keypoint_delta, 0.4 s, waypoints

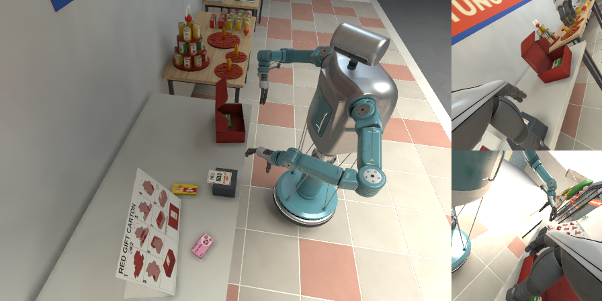R 245 928 1239, 0 100 0, -9 0 -100, 80, tips 15 -1 125, 21 94 126, 4 94 125. L 186 959 783, -20 97 16, 73 26 -63, 96, tips 15 13 123, 21 -106 124, 4 -107 125. Base. Camera 1912, 3 75 66, 100 -4 0

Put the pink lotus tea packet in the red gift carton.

R498501498501500496501500505t500502500i500500500m500500500 L499501498500500501500500501t500500500i500500500m500500500 B528546503
